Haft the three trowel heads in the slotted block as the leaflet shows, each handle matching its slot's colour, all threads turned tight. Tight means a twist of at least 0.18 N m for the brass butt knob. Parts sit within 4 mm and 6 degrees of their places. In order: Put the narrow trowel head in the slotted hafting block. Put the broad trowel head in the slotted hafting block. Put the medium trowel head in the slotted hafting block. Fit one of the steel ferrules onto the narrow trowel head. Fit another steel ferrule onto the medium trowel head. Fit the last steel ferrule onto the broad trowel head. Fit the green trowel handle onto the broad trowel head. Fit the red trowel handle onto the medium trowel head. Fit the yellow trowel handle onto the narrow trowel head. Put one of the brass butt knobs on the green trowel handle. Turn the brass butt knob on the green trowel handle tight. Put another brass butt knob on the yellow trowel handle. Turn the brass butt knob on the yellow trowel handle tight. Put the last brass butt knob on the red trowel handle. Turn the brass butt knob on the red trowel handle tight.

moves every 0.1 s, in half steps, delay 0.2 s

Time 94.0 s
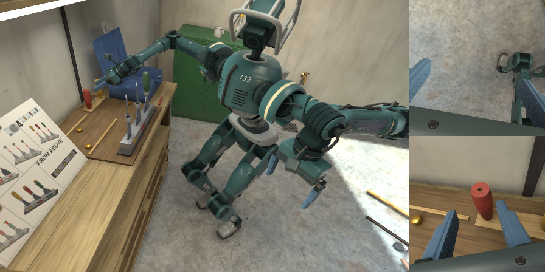C538 R382647507421557477473501596048e469597579 L568615345500600500445500584110e636572375

hold
hold
hold
R492508499
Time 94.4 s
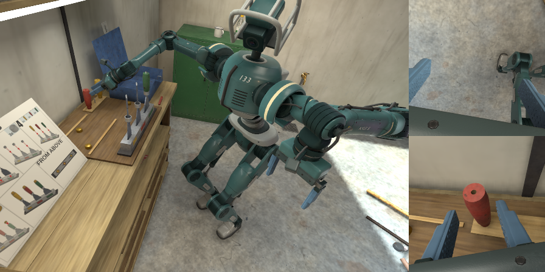C538 R378652507420557481477501597048e466597574 L568615345500600500445500584110e636572375

R480516495
R468526492
R463528490
R468524492
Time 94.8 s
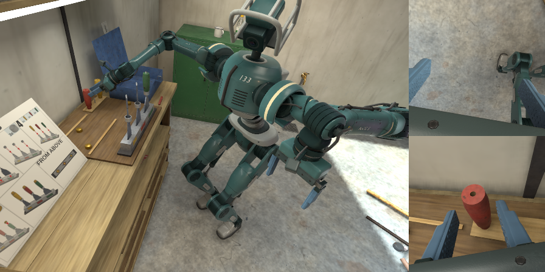C538 R375654507420557481477501597048e464597573 L568615345500600500445500584110e636572375

R478516495
R490508498
R496502498
hold
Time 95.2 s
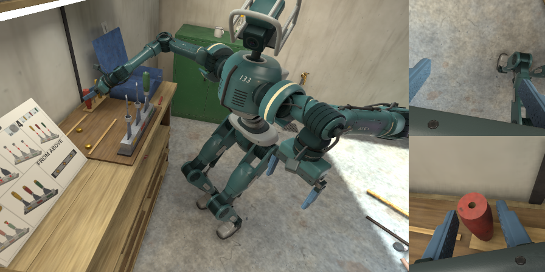C538 R369659505420557481477501597048e460598567 L568615345500600500445500584110e636572375

hold
R499500502500500500460
R499500502500500500460
R499500502500500500460
R500500500500500500462
